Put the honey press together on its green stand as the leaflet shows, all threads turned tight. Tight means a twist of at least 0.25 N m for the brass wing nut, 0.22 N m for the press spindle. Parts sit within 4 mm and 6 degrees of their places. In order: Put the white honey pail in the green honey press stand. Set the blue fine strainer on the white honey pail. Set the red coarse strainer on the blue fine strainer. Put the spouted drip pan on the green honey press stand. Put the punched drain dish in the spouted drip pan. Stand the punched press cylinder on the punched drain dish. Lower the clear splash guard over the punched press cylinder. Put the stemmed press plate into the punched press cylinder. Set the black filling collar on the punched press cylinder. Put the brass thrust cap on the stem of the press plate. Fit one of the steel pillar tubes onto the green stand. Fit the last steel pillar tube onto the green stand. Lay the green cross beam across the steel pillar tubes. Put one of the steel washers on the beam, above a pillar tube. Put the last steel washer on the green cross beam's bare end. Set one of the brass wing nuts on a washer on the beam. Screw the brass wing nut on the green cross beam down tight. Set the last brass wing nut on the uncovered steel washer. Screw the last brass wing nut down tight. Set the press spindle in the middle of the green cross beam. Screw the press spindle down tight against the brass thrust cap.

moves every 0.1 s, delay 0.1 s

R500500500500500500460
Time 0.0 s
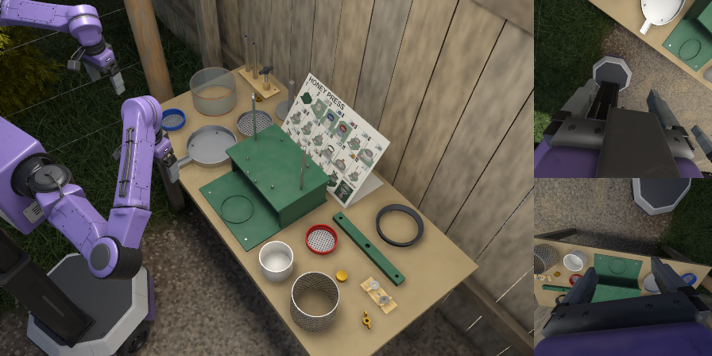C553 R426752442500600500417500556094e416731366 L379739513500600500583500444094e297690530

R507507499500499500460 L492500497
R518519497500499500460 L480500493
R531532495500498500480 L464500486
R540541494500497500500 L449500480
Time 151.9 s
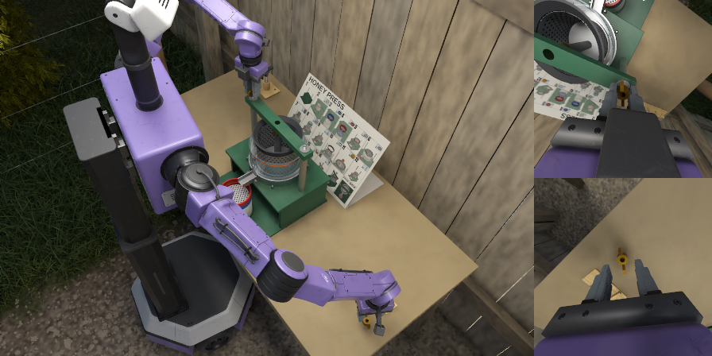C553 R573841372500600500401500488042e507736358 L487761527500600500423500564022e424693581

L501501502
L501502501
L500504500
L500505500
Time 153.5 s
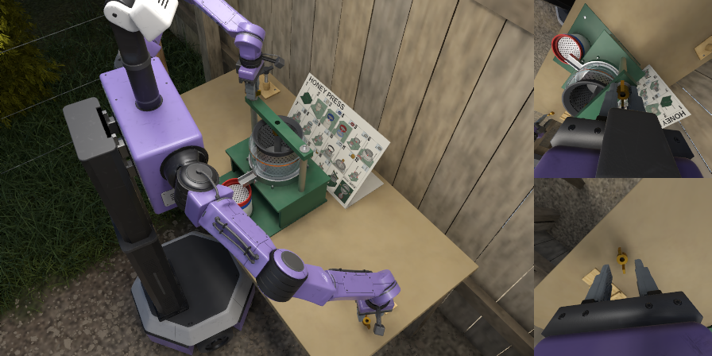C553 R573841372500600500401500488042e507736358 L487763527500600500535500594022e424693580

hold
L501502499500500500540
L501502499500500500540
L500501500500500500524
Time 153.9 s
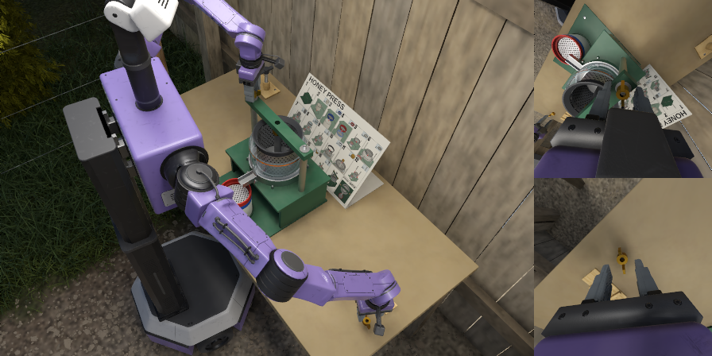C553 R573841372500600500401500488042e507736358 L487764527500600500535500594057e424693580

hold
hold
L500499500
L500496500
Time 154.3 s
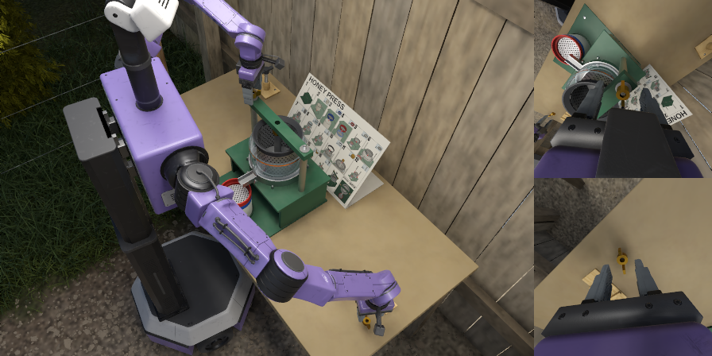C553 R573841372500600500401500488042e507736358 L487764527500600500535500594065e424693581

L501489500
L500487501500494500500
L500490501500484500500
L499495498500480500500
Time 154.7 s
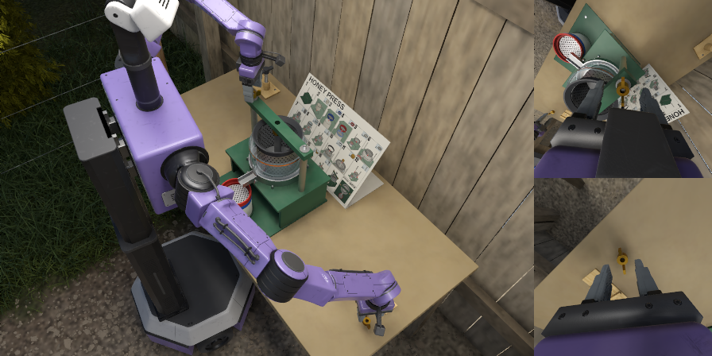C553 R573841372500600500401500488042e507736358 L487761527500600500532500595065e423692580

L499499493
L506500485500491500500
L518500477500492500500
L525500472500490500500
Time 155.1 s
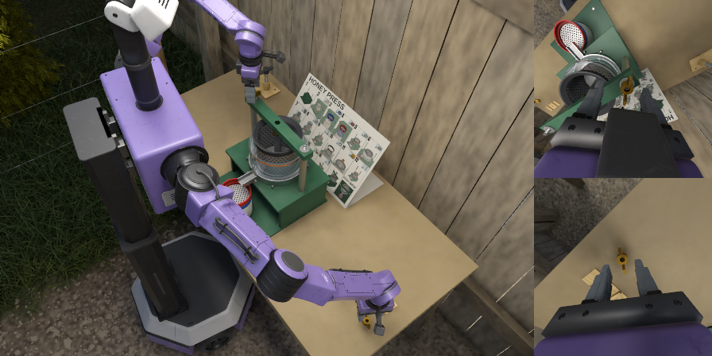C553 R573841372500600500401500488042e507736358 L488760524500600500515500599065e425692579

L523500471500488500500
L512501472500488500500
L497500475499488499500
L484500481499488499500
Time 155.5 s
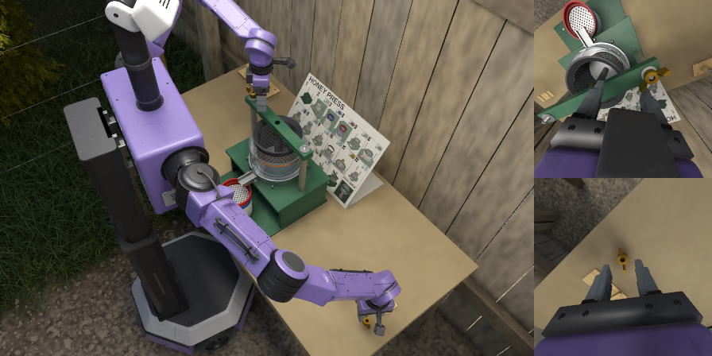C553 R573841372500600500401500488042e507736358 L494760514500600500500500600066e436690572

L476500490499488499500
L471500501500487500500
L467500511500487501500
L471500519500487501500
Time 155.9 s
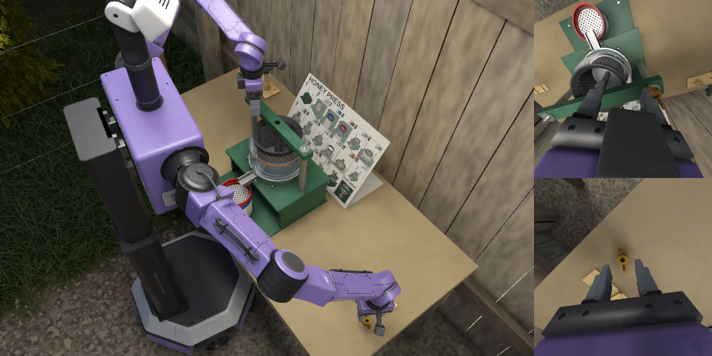C553 R573841372500600500401500488042e507736358 L486760512501600500485500599065e431690575

L482500525500488500500
L497501528500488500500
L511500528500488500500
L523501523500487501500
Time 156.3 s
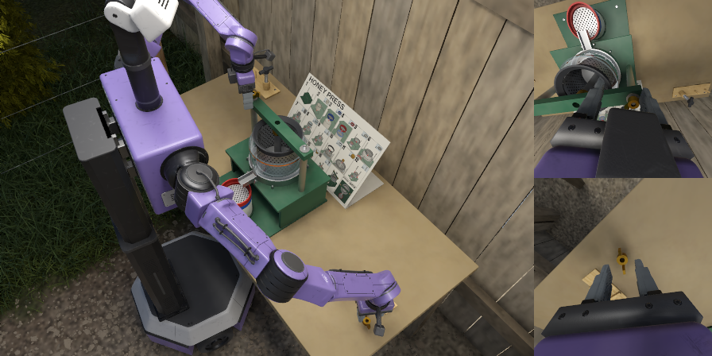C553 R573841372500600500401500488042e507736358 L482760520501600500473501596065e424691579

L533500514500487501500
L539500504501487500500
L543500496501488500500
L536501488500488499500
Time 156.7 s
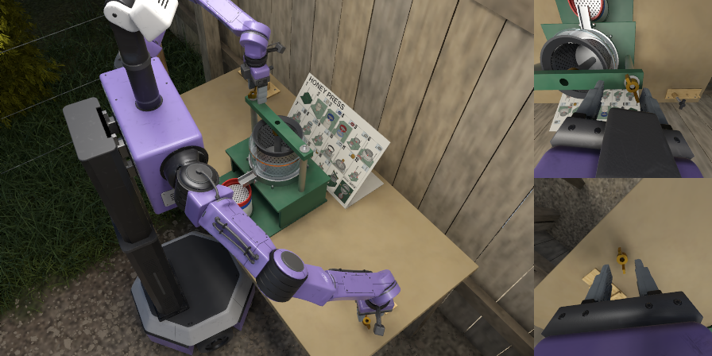C553 R573841372500600500401500488042e507736358 L492760524500600500458500591066e428692578

L523500481500488499500
L508500476500488499500
L495500475500488499500
L483500479500488500500
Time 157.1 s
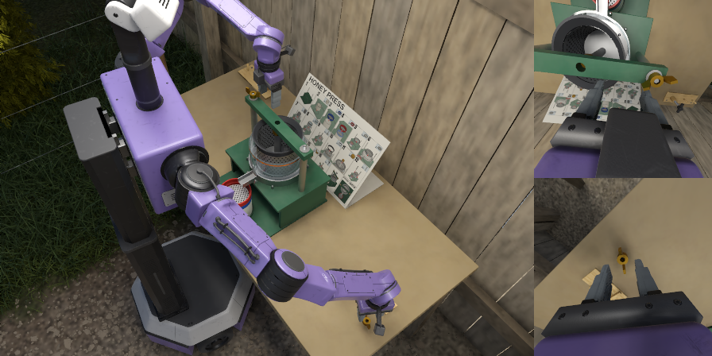C553 R573841372500600500401500488042e507736358 L500760517500600500444500583066e438691572

L472500487500488500500
L466500496499488500500
L466500504499487500500
L473500513500487500500
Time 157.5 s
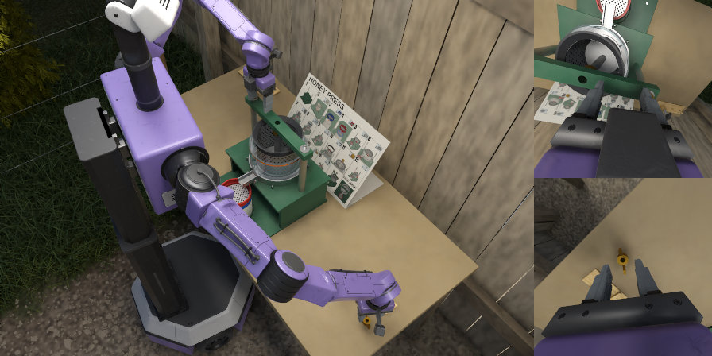C553 R573841372500600500401500488042e507736358 L491760514501600500434500575065e435690573

L485500523500487500500
L498500530500487501500
L510500531500488501500
L513501525500490501500
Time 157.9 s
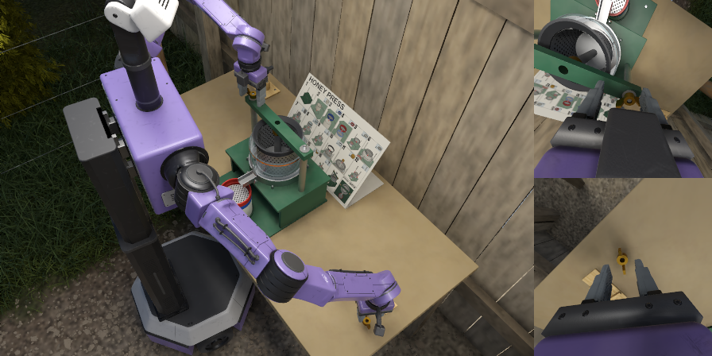C553 R573841372500600500401500488042e507736358 L487760521501600499423501564065e427691578

L511501515
hold
hold
hold
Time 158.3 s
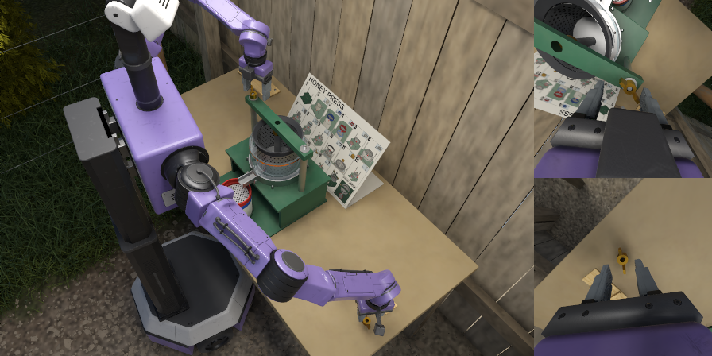C553 R573841372500600500401500488042e507736358 L490761526500600499419500559066e426692579

hold
hold
L500499500
L500499499
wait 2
L515500506500496500500
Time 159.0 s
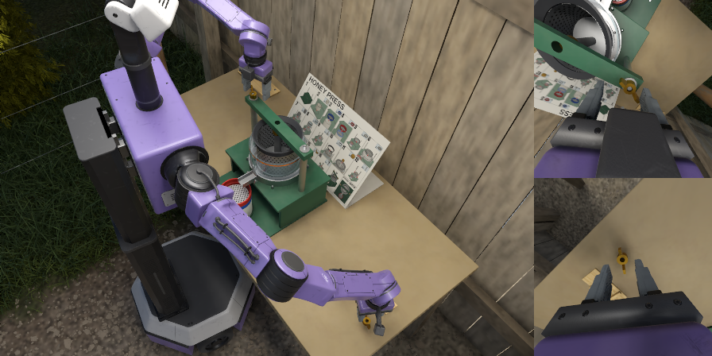C553 R573841372500600500401500488042e507736358 L490761526500600500419500559066e426692579

L529500511500492500500
L536500508500488500500
L533501500500488499500
L524501488500488499500
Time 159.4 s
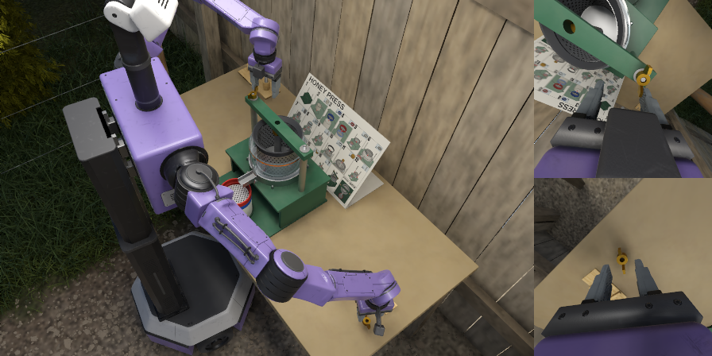C553 R573841372500600500401500488042e507736358 L498761529499600500414500551066e430692577

L514500479500488499500
L500499475500487500500
L488500475500487500500
L477500477500487500500
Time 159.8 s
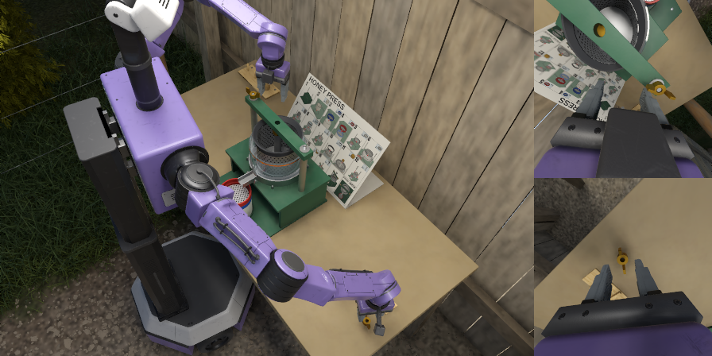C553 R573841372500600500401500488042e507736358 L502761522500600500407500538066e437692573

L470500481500488500500
L469500493500488500500
L473500507500488500500
L479500520499487500500
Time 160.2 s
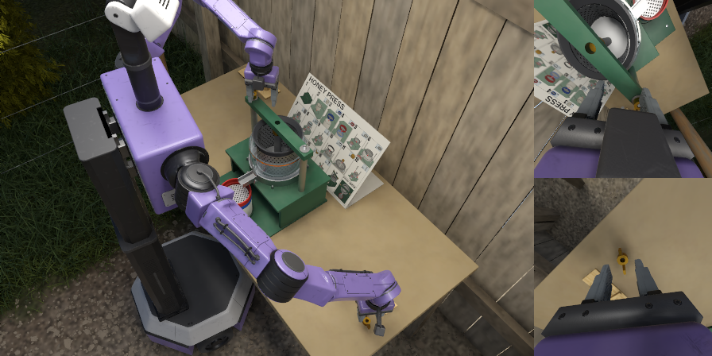C553 R573841372500600500401500488042e507736358 L493761518501600500403500522065e433691575

L487501529499487500500
L499501535500487500500
L512500537500488501500
L522500536501488501500
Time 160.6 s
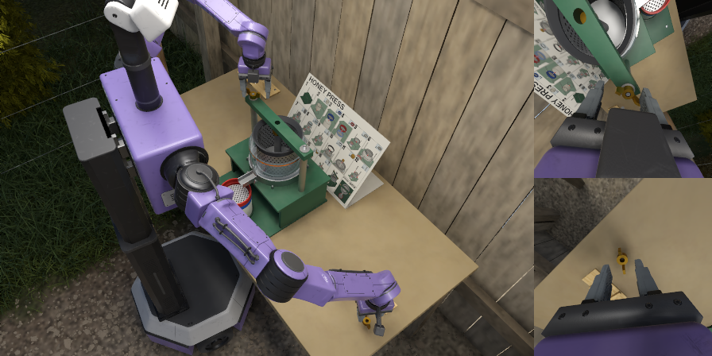C553 R573841372500600500401500488042e507736358 L490761526501600499400501509065e426693579

L527500530500488501500
L528501515501488500500
L526500500501488499500
L521500487501488499500
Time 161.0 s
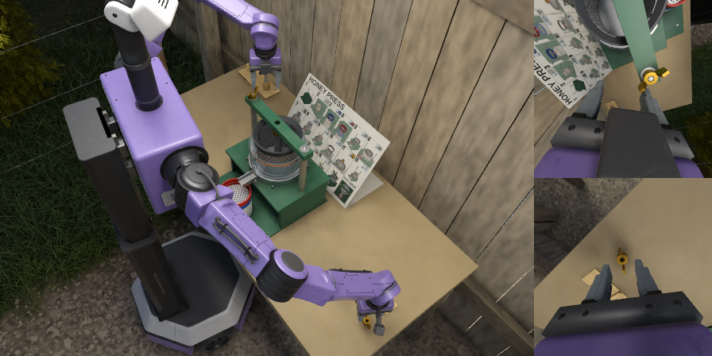C553 R573841372500600500401500488042e507736358 L499761535500600500400500493066e429693579

L513500478500488499500
L501500471500487500500
L490500467500487500500
L482500471500487500500
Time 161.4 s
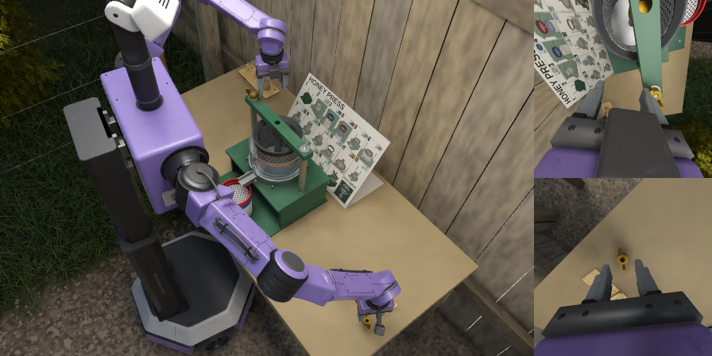C553 R573841372500600500401500488042e507736358 L502761528500600500402500480065e434693576

L478500480499488500500
L474500495499488500500
L471500508499488500500
L475500521500487500500
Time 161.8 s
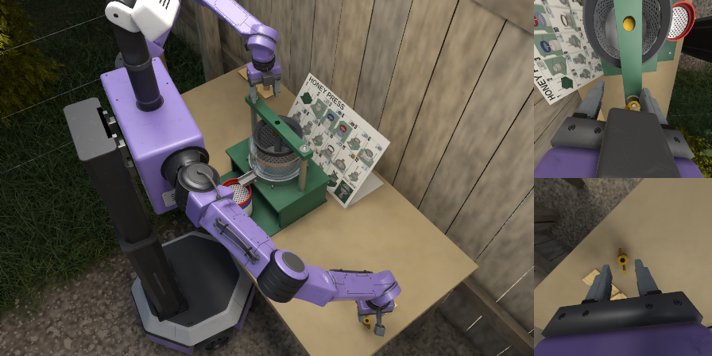C553 R573841372500600500401500488042e507736358 L494761523500600500407500464065e431692577

L482500530500487500500
L492501538500487500500
L498501540500488501500
L499501521
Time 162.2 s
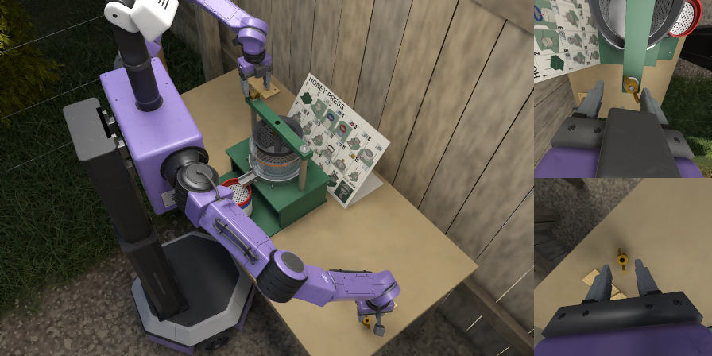C553 R573841372500600500401500488042e507736358 L489761534501600500413500450066e421695582

L496501496
L493506475
L492511468
L494511476500500500500
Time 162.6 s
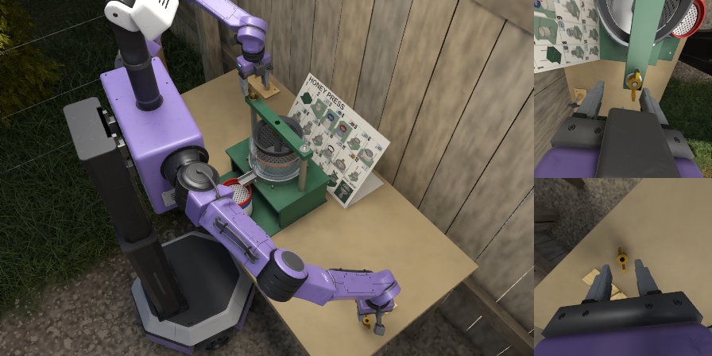C553 R573841372500600500401500488042e507736358 L488763530500600500415500448065e423694582

hold
L499502497
hold
hold
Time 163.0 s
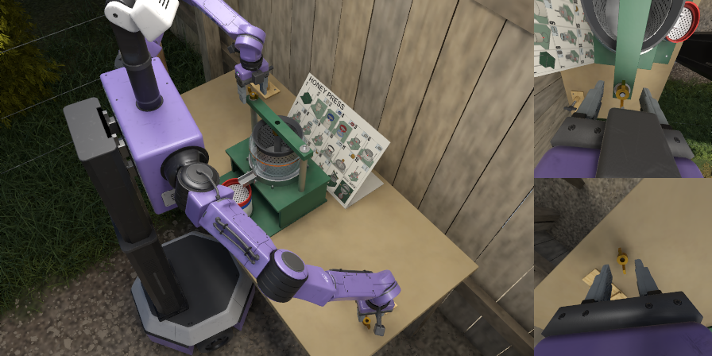C553 R573841372500600500401500488042e507736358 L487765527500600500415500448065e425695581

hold
R500511499 L500500500500494500460
R500521500 L500500501500488500460
R500530500 L500500501500489500460
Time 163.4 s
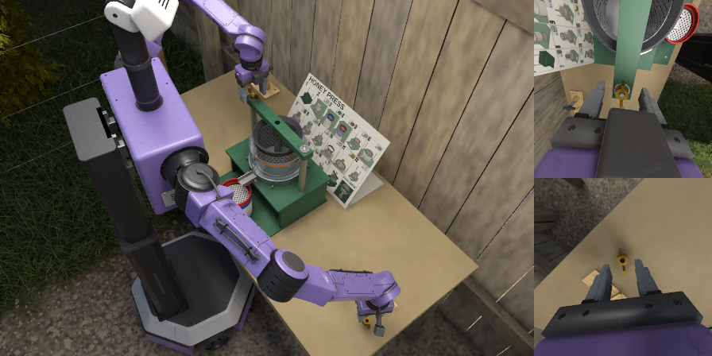C553 R573843372500600500401500488042e507736358 L487765527500600500417500445046e425695581

R501530501 L501500500500493500486
R501521500
R500511500 L500500499500503500500
R500503499500500500500 L500500499500522500500
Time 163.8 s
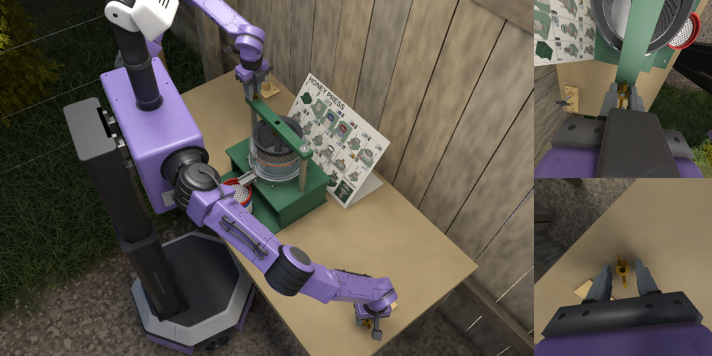C553 R573852372500600500401500488042e511741363 L487765527500600500421500438021e425695581

L500500500500542500500
L500500500500557500500
R500500500 L500500500500564500500
L500500500500565500500
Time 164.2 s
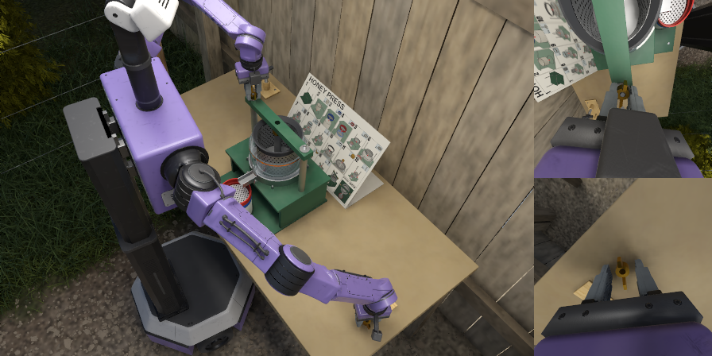C553 R573852372500600500401500488042e511741363 L487765527500600500402500481021e425694581

L500500500500566500500
L500499499500565500500
L500499499500565499500
L500499499500566499500
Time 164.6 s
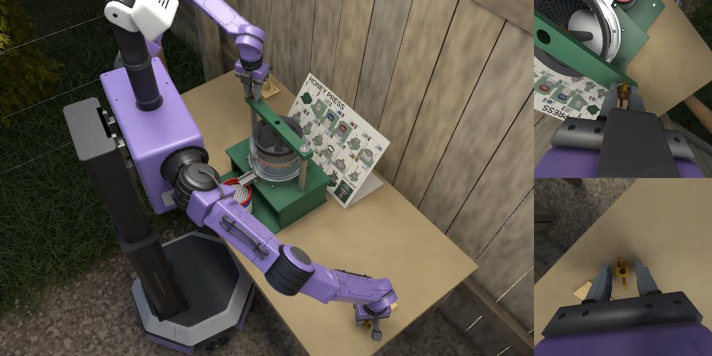C553 R573852372500600500401500488042e511741363 L487765527500600500416500555022e424694581

L501500500500563499500
L501500500500545500500
hold
hold
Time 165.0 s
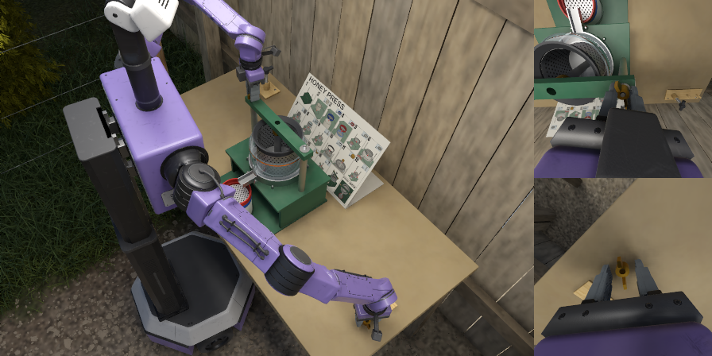C553 R573852372500600500401500488042e511741363 L487765527500600500465500594022e424693580

hold
hold
R500500500500500500460 L500500500500503500515
R500500500500500500460
